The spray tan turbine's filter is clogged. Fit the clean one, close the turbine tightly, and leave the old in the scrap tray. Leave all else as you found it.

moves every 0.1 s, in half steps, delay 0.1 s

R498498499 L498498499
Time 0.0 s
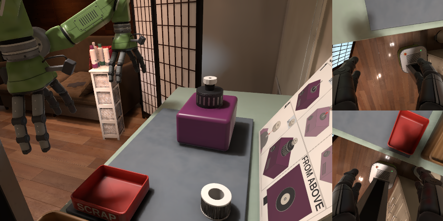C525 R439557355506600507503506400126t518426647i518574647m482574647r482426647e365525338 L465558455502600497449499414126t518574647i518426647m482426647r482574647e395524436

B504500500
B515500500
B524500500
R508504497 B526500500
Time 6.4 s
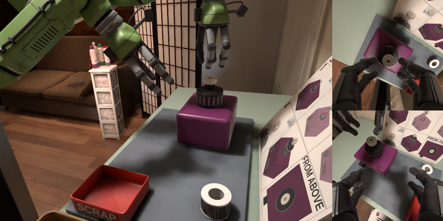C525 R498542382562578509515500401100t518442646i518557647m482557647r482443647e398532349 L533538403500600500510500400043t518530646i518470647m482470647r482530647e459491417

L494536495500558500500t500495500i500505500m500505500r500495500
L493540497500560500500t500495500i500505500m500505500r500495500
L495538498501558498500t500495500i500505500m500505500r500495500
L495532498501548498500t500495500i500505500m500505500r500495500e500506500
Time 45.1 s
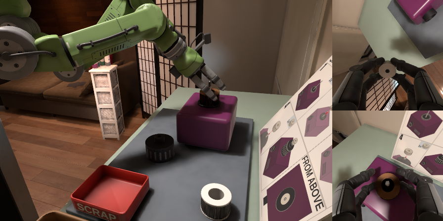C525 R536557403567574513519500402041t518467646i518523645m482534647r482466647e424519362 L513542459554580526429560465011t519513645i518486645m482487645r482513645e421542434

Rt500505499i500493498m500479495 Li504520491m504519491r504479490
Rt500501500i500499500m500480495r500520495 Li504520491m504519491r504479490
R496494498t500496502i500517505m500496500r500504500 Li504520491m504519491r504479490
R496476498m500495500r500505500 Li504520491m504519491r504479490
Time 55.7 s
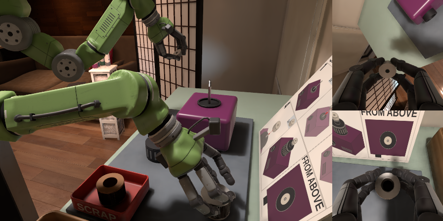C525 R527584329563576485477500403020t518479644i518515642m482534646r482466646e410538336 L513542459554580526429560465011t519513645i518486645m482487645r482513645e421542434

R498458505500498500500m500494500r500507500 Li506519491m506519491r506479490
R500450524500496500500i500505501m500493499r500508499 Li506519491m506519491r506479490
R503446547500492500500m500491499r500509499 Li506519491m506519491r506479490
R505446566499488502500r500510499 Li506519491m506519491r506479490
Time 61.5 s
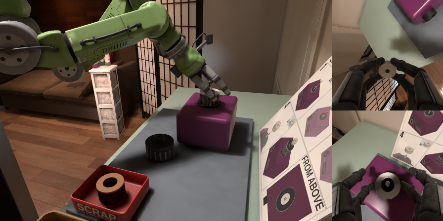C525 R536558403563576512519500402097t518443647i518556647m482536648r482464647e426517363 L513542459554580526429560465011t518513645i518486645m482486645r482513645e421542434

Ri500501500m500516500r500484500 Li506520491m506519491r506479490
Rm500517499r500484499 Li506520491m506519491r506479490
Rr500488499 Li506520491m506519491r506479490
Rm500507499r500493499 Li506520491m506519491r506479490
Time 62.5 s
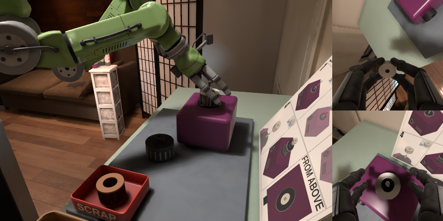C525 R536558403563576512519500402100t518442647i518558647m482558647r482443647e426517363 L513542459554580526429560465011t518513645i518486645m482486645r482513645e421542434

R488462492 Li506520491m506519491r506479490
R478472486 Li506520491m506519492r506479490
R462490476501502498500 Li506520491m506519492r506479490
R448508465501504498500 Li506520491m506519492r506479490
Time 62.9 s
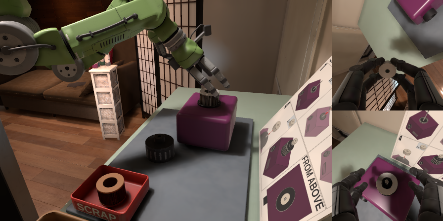C525 R533552402564576512519500402100t518442647i518558647m482558647r482443647e424517362 L513542459554580526429560465011t518513645i518486645m482486645r482513645e421542434

R434522457501504498500 Li507520491m506519491r506479490
R426530451501504498500 Li507520491m507519491r506479490
R422534449501504498500 Li507520491m507519491r506479490
R422532449499504497500 Li507520491m507519491r506479490
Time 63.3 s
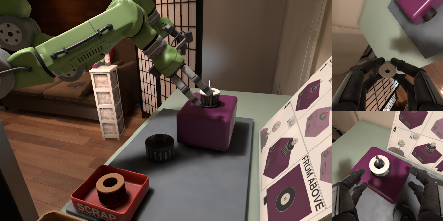C525 R520556394565575512517500401100t518442647i518558647m482558647r482443647e411529355 L513542459554580526428560465011t518513645i518486645m482486645r482513645e421542434

R420532449498506499500 Li507520491m507519491r506479490
R420532449500506500500 Li507520491m507519492r506479490
R429534453501504498500 Li507520491m507519492r506479490
R443536461 Li507520491m507519491r506479490
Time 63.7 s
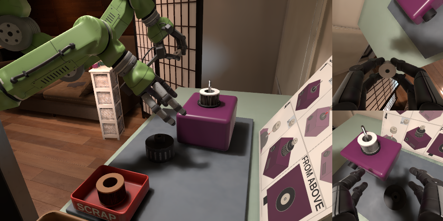C525 R503563383567574509514500401100t518442647i518558647m482558647r482443647e394540347 L513542459554580526428560465011t518513645i518486645m482486645r482513645e421542434

R461536474500502500500 Li507520491m507519491r506479490
R480534486 Li507520491m507519491r506479490
R492524494 Li507520491m507519491r506479490
Li507520491m507519492r506479490
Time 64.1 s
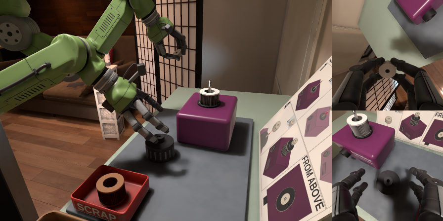C525 R494571377567573509512501401100t518442647i518558647m482558647r482443647e384544342 L513542459554580526429560465011t518513645i518486645m482486645r482513645e421542434

Li507520491m507519492r506479490
Li507520491m507519491r507479490
Li507520491m507519491r507479490
R500506500 Li507520491m507519491r507479490
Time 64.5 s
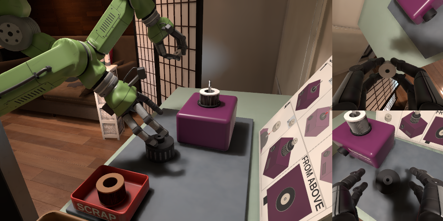C525 R494572377567574509512501401100t518442647i518558647m482558647r482443647e383544342 L513542459554580526429560465011t518513645i518486645m482486645r482513645e421542434

R506520501498500499500 Li507520491m507519491r507479490
R513534501 Li507520491m507519492r507479490
R513542499 Li507520490m507519491r507479490
R511538500 Li507520490m507519491r507479490
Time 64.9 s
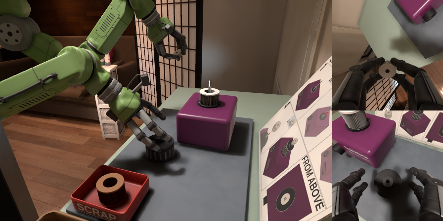C525 R496577377567574508512500401100t518442647i518558647m482558647r482443647e384545342 L513542459554580526429560465011t518513645i518486645m482486645r482513645e421542434

R504528500 Li507520491m507519491r507479490
R499516497 Li507520491m507519491r507479490
Lt498487494i507520491m507519491r507479490
Li507520491m507519491r507479490
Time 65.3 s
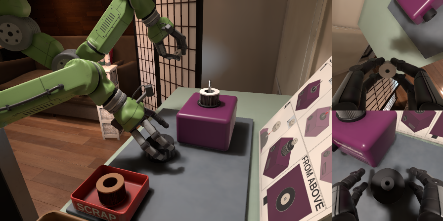C525 R498583377567574508512500401100t518442647i518558647m482558647r482443647e385546342 L513542459554580526429560465011t518513645i518486645m482486645r482513645e421542434

Li507520491m507519491r507479490
Li507520491m507519491r507479490
Li507520491m507519491r507479490
Rt500504500i500498500m500497500r500501500 Li507520491m507519491r507479490
Rt500510500i500492500m500492500r500507500 Li507520491m507519491r507479490
Rt500512500i500488500m500488500r500511500 Li507520491m507519491r507479490
Ri500488500m500488500r500511500 Li507520491m507519491r507479490
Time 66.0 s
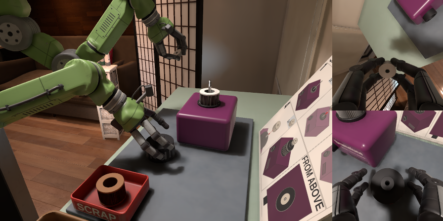C525 R498583377567573508512500401088t518449647i518553647m482552647r482447647e385546342 L513542459554580526429560465011t518513645i518486645m482486645r482513645e421542434

R498500499t500505500i500489500m500489500r500511500 Li507520491m507519491r507479490
Rt500503500i500495500m500495500r500504500 Li507520491m507519491r506479490
Rt500504500i500496500m500501500r500499500 Li507520491m507519491r506479490
Rt500495500i500497500m500497500r500503500 Li507520491m507519491r506479490
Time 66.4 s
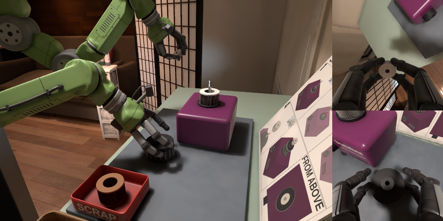C525 R498583377567573508512500401070t518456647i518542647m482544647r482454647e385546342 L513542459554580526429560465011t518513645i518486645m482486645r482513645e421542434

Rt500501500i500489499m500488499r500512499 Li507520491m507519491r506479490
R498498499t500508499i500481497m500478497r500522497 Li507520491m507519492r506479490
Rt500515498i500477495m500472495r500528495 Li507520491m507519492r506479490
Li507520491m507519491r506479490
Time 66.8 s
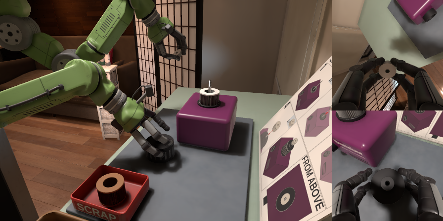C525 R498583377567574508512500401050t518461646i518527645m482543646r482456647e385546342 L513542459554580526429560465011t518513645i518486645m482486645r482513645e421542434

R498494499t500497500i500516502m500496500r500505500 Li507520491m507519491r506479490
R496476498t500493501i500522504m500495500r500506500 Li507520491m507519491r506479490
R496454498m500494500r500507500 Li507520491m507519491r506479490
R498432499m500492500r500508500 Li507520491m507519491r506479490
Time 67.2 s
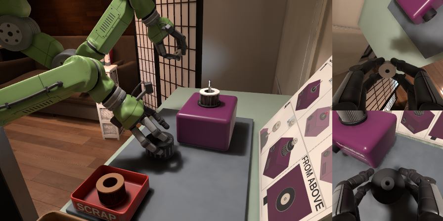C525 R498580377567573508512500401058t518462646i518535646m482544647r482456647e385546342 L513542459554580526429560465011t518513645i518486645m482486645r482513645e421542434

R498420499r500509500 Li507520491m507519491r506479490
R498414499m500491500r500510499 Li507520491m507519491r506479490
R498412499m500490500r500511499 Li507520491m507519491r506479490
R502412501m500489499r500512499 Li507520491m507519491r506479490
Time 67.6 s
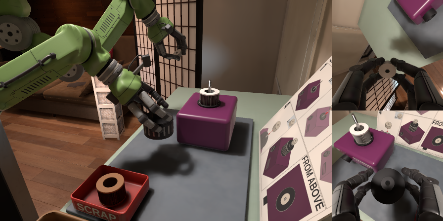C525 R498563377568573508512500401063t518461646i518539646m482544647r482456647e387542343 L513542459554580526429560465011t518513645i518486645m482486645r482513645e421542434

R506414505m500487499r500512499 Li507520491m507519491r506479490
R518418513m500486499r500513499 Li507520491m507519491r506479490
R531422523m500486499r500514499 Li507520491m507519491r506479490
R548434535500498500500m500485499r500515499 Li507520491m507519491r506479490
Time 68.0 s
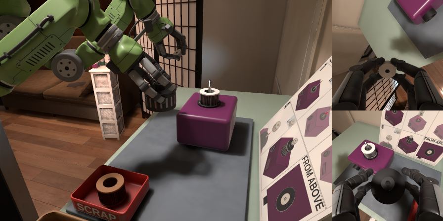C525 R501544379567573508512500401063t518461646i518539646m482544647r482456647e395536346 L513542459554580526429560465011t518513645i518486645m482486645r482513645e421542434

R563448546500494500500m500484499 Li506520491m507519491r506479490
R573466553500494500500m500483499r500516499 Li506520491m507519491r506479490
R577480557500494500500m500482498r500517498 Li506520491m507519491r506480490
R579488558m500482498r500518498 Li506520491m507519491r506480490
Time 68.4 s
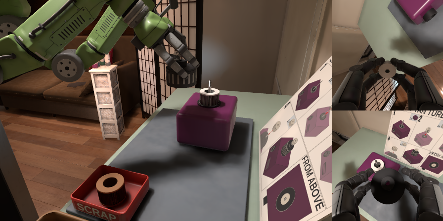C525 R516535390566574510516499401063t518461646i518539646m482544647r482456647e410525354 L513542459554580526429560465011t518513645i518486645m482486645r482513645e421542434

R576494554502496496500m500481498r500519498 Li506520491m507519491r506479490
R563510546502496496500m500480498 Li506520491m506519491r506479490
R546526534503496499500r500520498 Li506520491m506519491r506479490
R528538521m500479497r500521497 Li506520491m506519491r506480490
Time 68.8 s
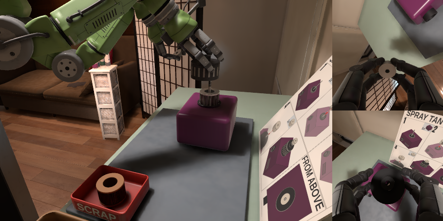C525 R532536401566574511518499402063t518461646i518539646m482543647r482456647e423514362 L513542459554580526429560465011t518513645i518486645m482486645r482513645e421542434

R511548509m500478497r500522497 Li506520491m506519491r506480490
R501546503r500523497 Li506520491m506519491r506480490
R498536499m500477496 Li506520491m506519491r506479490
R496520498m500476496r500524497 Li506520491m506519492r506479490
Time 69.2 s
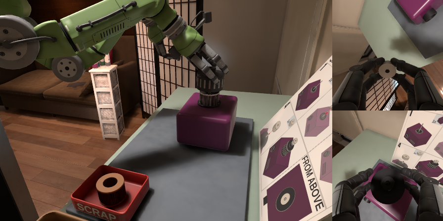C525 R535545404566574512519500402063t518461646i518539646m482543647r482456647e426514363 L513542459554580526429560465011t518513645i518486645m482486645r482513645e421542434

Rr500525496 Li506520491m506519492r506480490
Rm500475496 Li506520491m506519491r506480490
Rr500526496 Li506520491m506519491r506480490
Rm500474495r500527496 Li506520491m506519491r506480490
R497498497m500473495r500528495 Li506520491m506519491r506480490
R497500497 Li506520491m506519491r506480490
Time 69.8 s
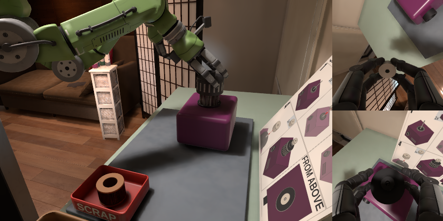C525 R535547404566574513519500402063t518461646i518539646m482543647r482456647e425516363 L513542459554580526429560465011t518513645i518486645m482486645r482513645e421542434

R497504497m500472495r500529495 Li506520491m506519491r506480490
R496506498r500530494 Li506520491m506519492r506480490
R496508498m500471494 Li506520491m506519492r506480490
R496510498r500531494 Li506520491m506519491r506480490
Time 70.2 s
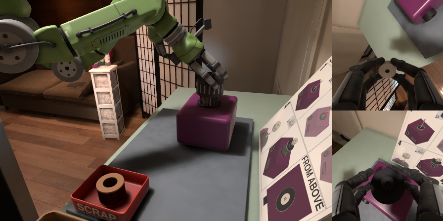C525 R535549403566574513519500402063t518461646i518539646m482543647r482457647e425516362 L513542459554580526429560465011t518513645i518486645m482486645r482513645e421542434

R496520498m500470494r500532494 Li506520491m506519491r506480490
R496530498m500469493 Li506520491m506519491r506480490
R496532498r500533493 Li506520491m506519491r506480490
R496528498m500468493r500534493 Li506520491m506519491r506480490
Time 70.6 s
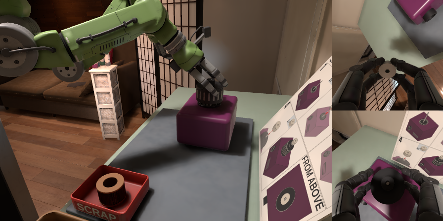C525 R535554403566574513519500402063t518461646i518539646m482543647r482457647e424518362 L513542459554580526429560465011t518513645i518486645m482486645r482513645e421542434

R496516498 Li506520491m506519492r506480490
Rm500467492r500535492 Li506520491m506519492r506480490
Rr500536492 Li506520491m506519491r506480490
Rm500466492 Li506520491m506519491r506480490
Rt500496500i500504500m500469493r500533493 Li506520491m506519491r506480490
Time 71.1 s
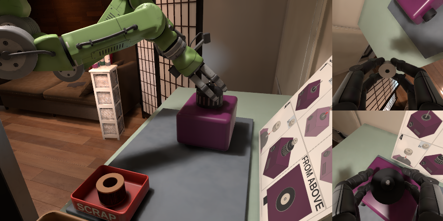C525 R535557403566574513519500402063t518461646i518539646m482543646r482457647e424519362 L513542459554580526429560465011t518513645i518486645m482486645r482513645e421542434

Rt500490500i500510500m500475495r500528495 Li506520491m506519491r506480490
Rt500486500i500514500m500481498r500521498 Li506520491m506519491r506480490
Rt500486500i500515500m500487500r500516500 Li506520491m506519491r506480490
Ri500510500m500489501r500513501 Li506520491m506519492r506480490
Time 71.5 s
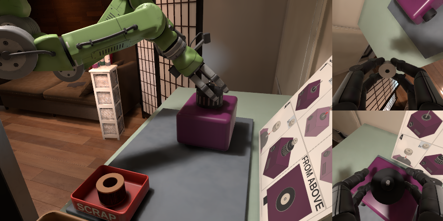C525 R535557403566574513519500402086t518449646i518551647m482543646r482456647e424519362 L513542459554580526429560465011t518513645i518486645m482486645r482513645e421542434

Rm500492501r500510501 Li506520491m506519492r506480490
R499502497m500494502r500507501 Li506520491m506519491r506480490
Rt500499500m500497501r500504501 Li506520491m506519491r506480490
Rm500499501r500502501 Li506520491m506519491r506480490
Rm500501500r500499500 Li506520491m506519491r506480490
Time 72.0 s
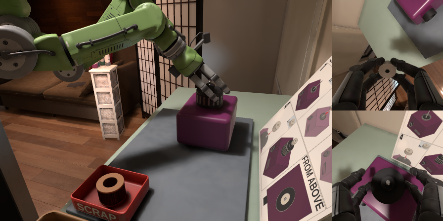C525 R535557403566574513519500402100t518442646i518558647m482545648r482456648e424519362 L513542459554580526429560465011t518513645i518486645m482486645r482513645e421542434

Rm500504500r500497500 Li506520491m506519491r506480490
Rm500506500r500495500 Li506520491m506519491r506480490
Rm500509499r500492499 Li506520491m506519491r506480490
Rm500509498r500490498 Li506520491m506519491r506480490
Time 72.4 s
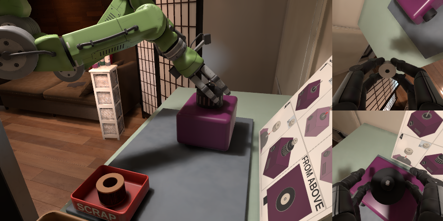C525 R535558403566574513519500402100t518442646i518558647m482549648r482453649e424519362 L513542459554580526429560465011t518513645i518486645m482486645r482513645e421542434

Rr500492498 Li506520491m506519492r506480490
Li506520491m506519492r506480490
Li506520491m506519491r506480490
Rm500501500r500499500 Li506520491m506519491r506480490
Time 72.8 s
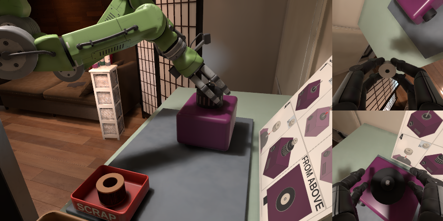C525 R535557403566574513519500402100t518442646i518558647m482557647r482443647e424519362 L513542459554580526429560465011t518513645i518486645m482486645r482513645e421542434

R496494498r500499500 L498498495i506520491m506519491r506480490
R491476496 L505496480496496505500i506520491m506519491r506480490
R482458492 L511494461491494509500i506520491m506519491r506480490
R470448480 L520494441486490516500i506520491m506519491r506480490
R457448463499504502500 L527494425482488520500i506520491m506519491r506480490
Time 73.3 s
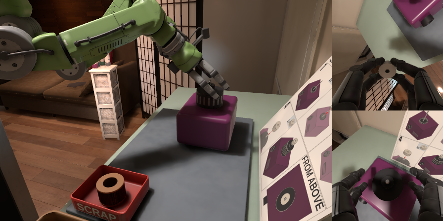C525 R534553403566574513519500402100t518442646i518558647m482558647r482442647e423519361 L514542455551582525427557461011t518513645i518486645m482486645r482513645e424540433

R447462443498508504500 L530492415480486520500i506520491m506519491r506480490
R438480428500508504500 L531492411481486522500i506520491m506519491r506480490
R433490419500510504500 L531492411481486522500i506520491m506519491r506480490
R431494419498510505500 L531492411481486522500i506520491m506519491r506480490
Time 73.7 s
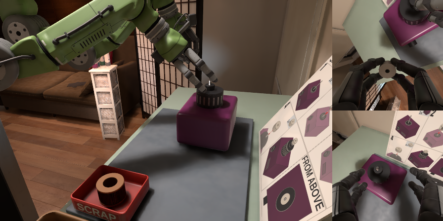C525 R523545392566575510515500401100t518442646i518558647m482558647r482442647e415525356 L521541437534592517424538446011t518513645i518486645m482486645r482513645e437530428

R437496426498510505500 L531494413483484523500i506520491m506519491r506480490
R446496436499508506500 L532494415483484523500i506520491m506519491r506480490
R459496449498506504500 L531494417483486523500i506520491m506519491r506480490
R474498466499506502500 L528496423486486522500i506520491m506519491r506480490
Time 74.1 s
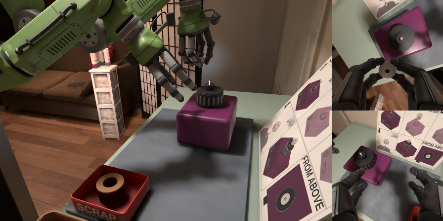C525 R509544376564576506509500400100t518442646i518558647m482558647r482442647e404530348 L528541418515599508427516434011t518513645i518486645m482486645r482513645e451516421

R486498483499504502500 L521506439488488517500i506520491m506519491r506480490
L514514458491492509500i506520491m506519491r506480490
L505522478496496505500i506520491m506519491r506480490
L499524493i506520491m506519491r506480490
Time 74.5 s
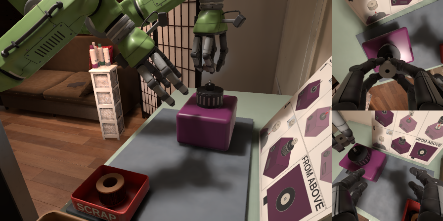C525 R506544371564577504506500400100t518442646i518558647m482558647r482442647e401532346 L533542404500600501432501427011t518513645i518486645m482486645r482513645e462507416

L496514500i506520491m506519491r506480490
L496502500i506520491m506519491r506480490
Li506520491m506519491r506480490
Li506520491m506519491r506480490
